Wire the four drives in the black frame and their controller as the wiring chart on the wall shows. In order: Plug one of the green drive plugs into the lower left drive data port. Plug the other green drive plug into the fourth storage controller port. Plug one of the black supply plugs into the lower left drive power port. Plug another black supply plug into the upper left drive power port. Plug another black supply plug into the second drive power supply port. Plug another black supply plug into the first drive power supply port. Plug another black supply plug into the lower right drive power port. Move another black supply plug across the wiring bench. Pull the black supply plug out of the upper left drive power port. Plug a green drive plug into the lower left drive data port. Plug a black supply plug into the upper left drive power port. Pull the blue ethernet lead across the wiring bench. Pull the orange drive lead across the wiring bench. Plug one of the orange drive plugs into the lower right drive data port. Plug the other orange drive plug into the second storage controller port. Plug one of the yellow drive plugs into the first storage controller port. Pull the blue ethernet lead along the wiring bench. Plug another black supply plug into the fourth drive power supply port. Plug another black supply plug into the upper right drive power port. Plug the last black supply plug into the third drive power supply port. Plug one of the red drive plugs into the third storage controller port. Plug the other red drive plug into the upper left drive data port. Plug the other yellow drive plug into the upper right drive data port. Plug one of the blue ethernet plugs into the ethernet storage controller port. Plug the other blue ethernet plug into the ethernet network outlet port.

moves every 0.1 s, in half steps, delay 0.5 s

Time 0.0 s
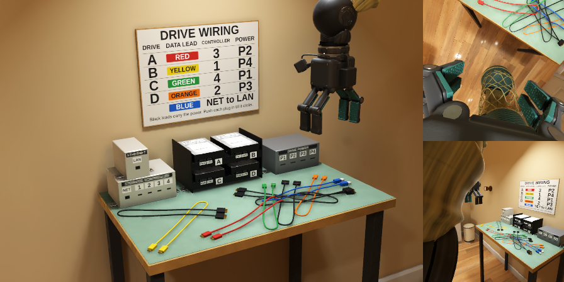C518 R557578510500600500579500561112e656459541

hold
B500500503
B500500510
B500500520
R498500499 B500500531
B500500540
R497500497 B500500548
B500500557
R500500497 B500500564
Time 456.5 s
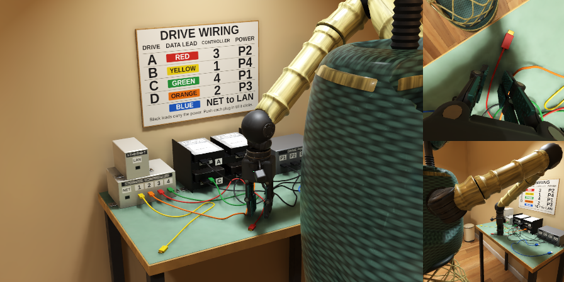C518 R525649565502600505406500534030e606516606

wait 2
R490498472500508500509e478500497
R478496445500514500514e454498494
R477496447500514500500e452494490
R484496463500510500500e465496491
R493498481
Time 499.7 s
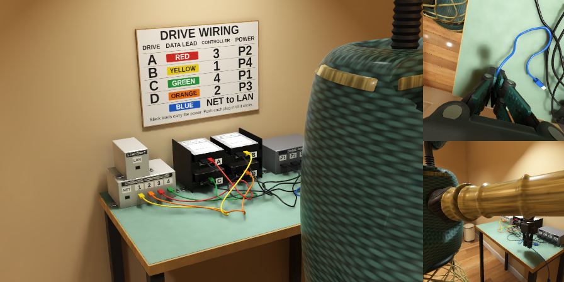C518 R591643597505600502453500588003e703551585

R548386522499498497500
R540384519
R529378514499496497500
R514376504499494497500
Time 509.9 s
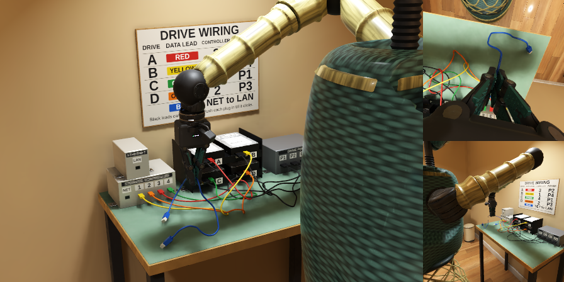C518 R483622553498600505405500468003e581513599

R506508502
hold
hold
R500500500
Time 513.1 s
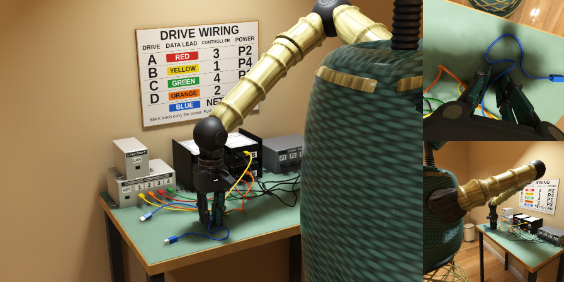C518 R492650554498600504408500461022e579527604

R486426517495518497500e523472494
R485438516495518497500e518478495
R485450516496518499503
R490466512498514499500
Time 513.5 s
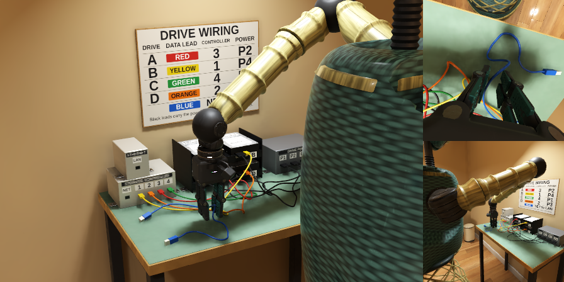C518 R491643554498600504407500463025e581523604

R492478509498510499500
R495488504
hold
R500500500
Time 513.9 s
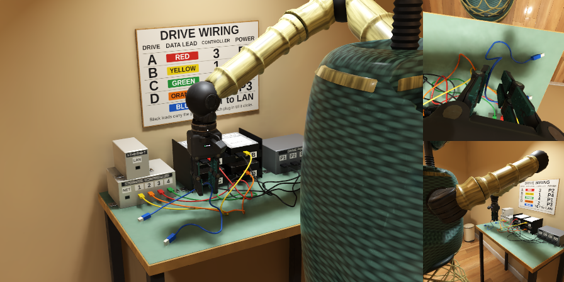C518 R489627558500600502403500475027e586517602

hold
hold
R488484504500512500500
R470472509502528501504
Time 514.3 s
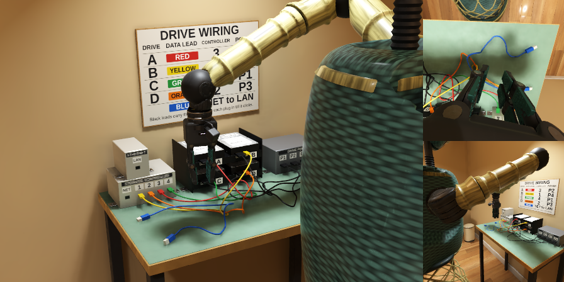C518 R487622560500600500402500482030e588514602

R444492516503552499500e453490481
R421524522503572499507e424504477
R410546527504580498500e409510471
R411550526504580498503e404516468
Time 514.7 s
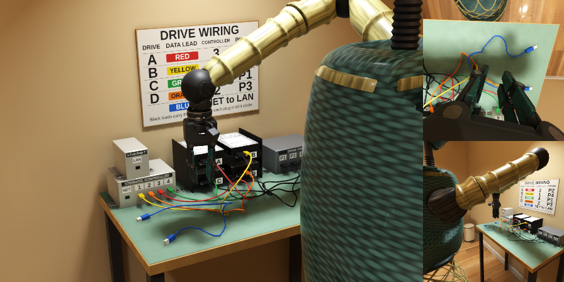C518 R487622560500600500402500482030e588514602

R414560525503580499500e404526468
R417572525504578501500e407536468
R437576519504560501500e423540476
R459566511503538499500e448536485
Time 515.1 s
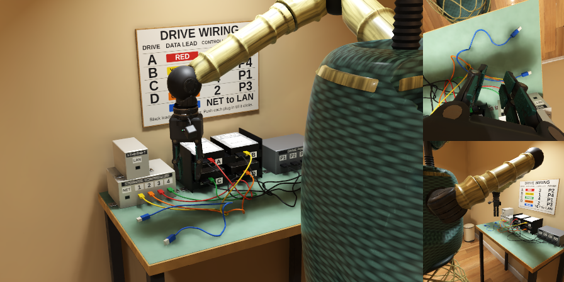C518 R476621563500600501402500519038e578512598

R481550507502522501500e468528494
R492536502502510501500e483518496
R497518501
hold
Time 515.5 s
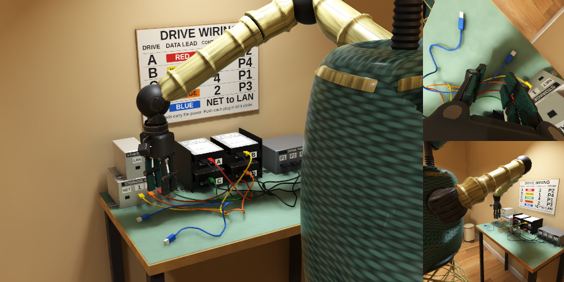C518 R457634569504600502429501571041e558518591

hold
hold
hold
hold
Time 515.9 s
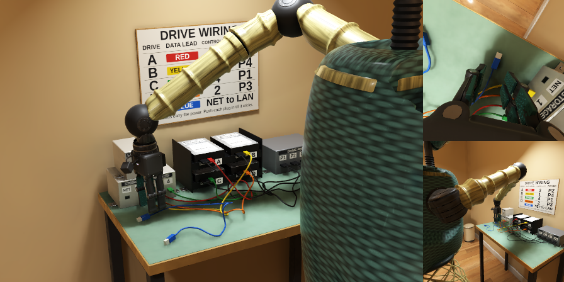C518 R451646571505600503445501583041e549525589

hold
hold
R500502500499502502478
R504506498499504502500
R507508497498506503500
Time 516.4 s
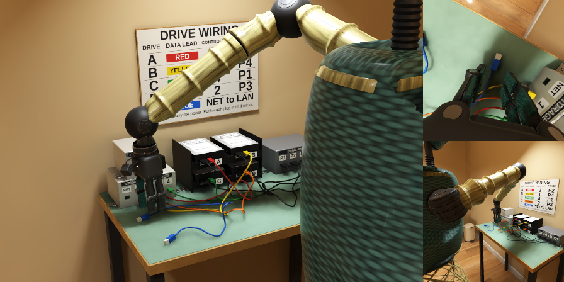C518 R451646571505600503444500583041e549525589

R507508497498506503500
R507508497498504503500
R507508497498504503500
R506508499498504503500
R503510499
R500512500500502500500
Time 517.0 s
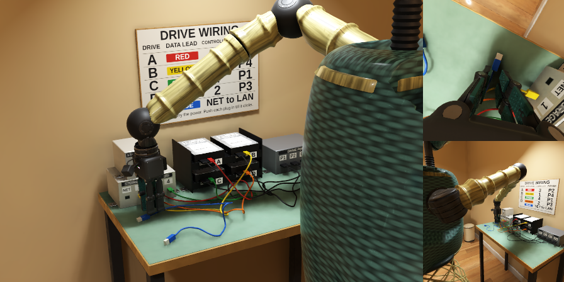C518 R452647571503600502447500585019e550525589

R500512500
R500508500
R501506498
R500500500
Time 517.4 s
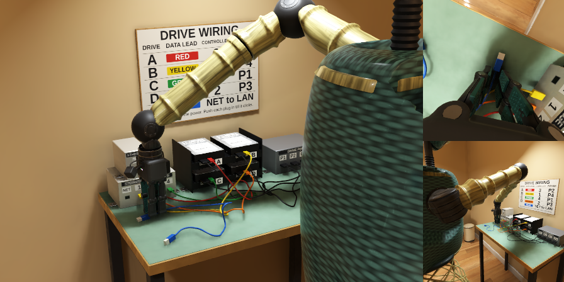C518 R453649570501600500449500586019e551526590

hold
hold
hold
hold
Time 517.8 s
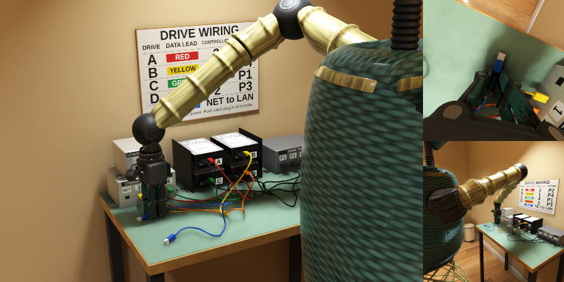C518 R453651570501600501450500587019e550526590

hold
R501500498500500500491
hold
hold
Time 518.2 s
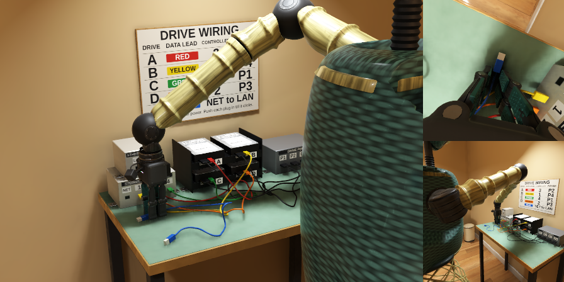C518 R453651570501600500450500587019e550526590

hold
R500500500500500500494
hold
hold
hold
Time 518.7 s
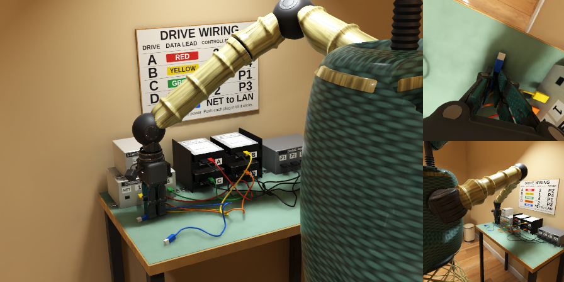C518 R453651570501600501450500587013e550526590

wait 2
R501482496499510502500
R499464490499524502500
R497458486499546502500
R495466482498566503500e496458476
R489478483498572503500e490464475
